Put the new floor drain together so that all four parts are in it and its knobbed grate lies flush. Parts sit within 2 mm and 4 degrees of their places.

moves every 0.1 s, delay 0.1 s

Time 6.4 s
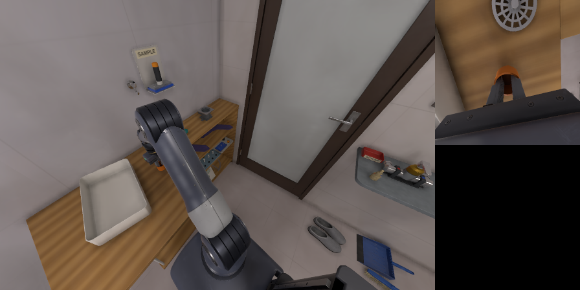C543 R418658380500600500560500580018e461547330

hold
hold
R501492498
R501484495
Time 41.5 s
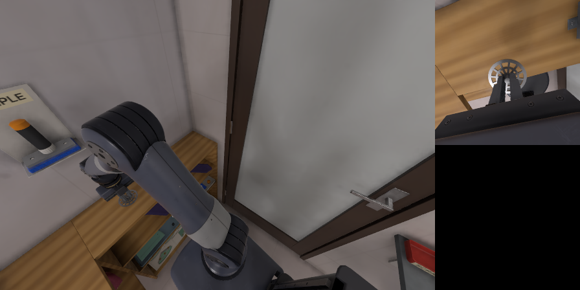C543 R400646331500600500560500580012e460534303

R527493546
R526492547
R525492547
R523493549
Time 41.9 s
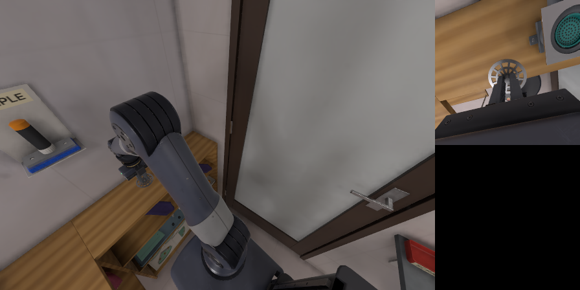C543 R412643351499600500560500580012e466533310

R520494549
R516494548
R511495545
R506500534
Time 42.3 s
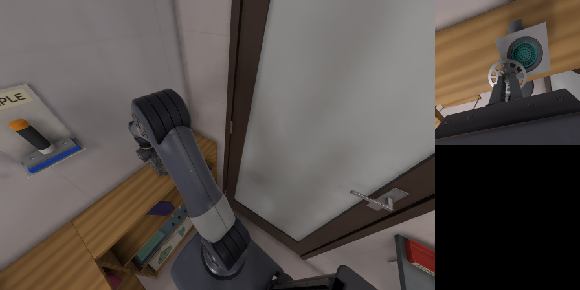C543 R421640373500600500560500580012e469536320

R503504522
R501503509
R501500502
hold
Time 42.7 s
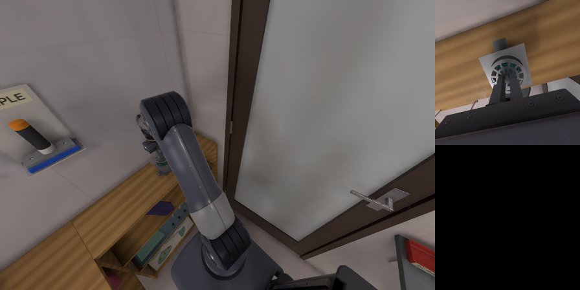C543 R423641383500600500560500580012e468540326

hold
R501506499
R501512499
R501514499
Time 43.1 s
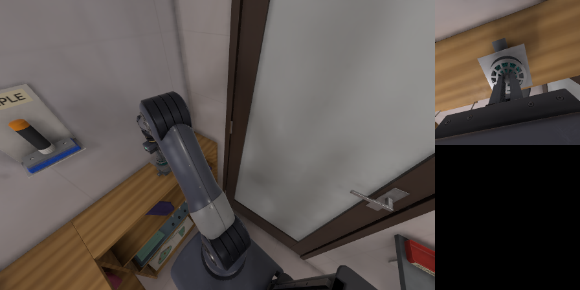C543 R423643384500600500560500580012e468540326

R501512499
R500509500
R500506500
hold
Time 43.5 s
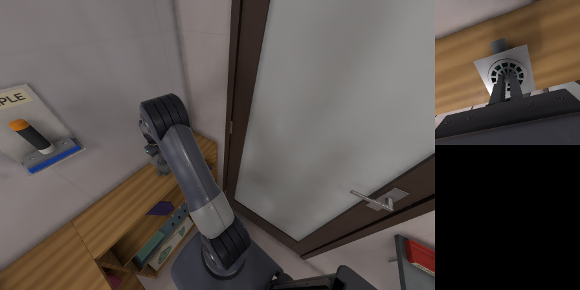C543 R422648384500600500560500580012e466542328

R501501499
hold
hold
R501500500500500500514
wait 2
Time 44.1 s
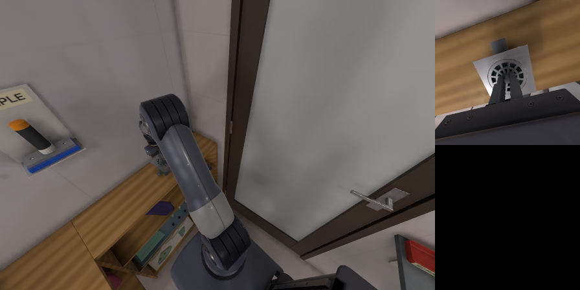C543 R422649384500600500560500580013e466543329

R501500499
R501495499500500500534
R501487499
R502476498
